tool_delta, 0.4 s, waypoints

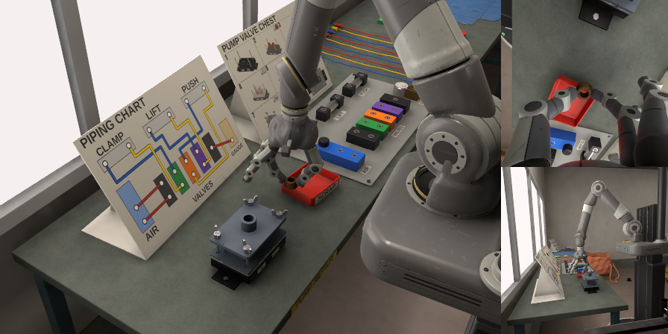R 95 820 1056, 0 100 0, -95 0 30, 23, tips 0 -25 175, 30 101 174, 0 21 178, -30 103 173. Camera 1671, 0 60 80, 100 0 0

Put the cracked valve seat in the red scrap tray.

R443465500500500466485t500505498i500494503m500492497r500495503
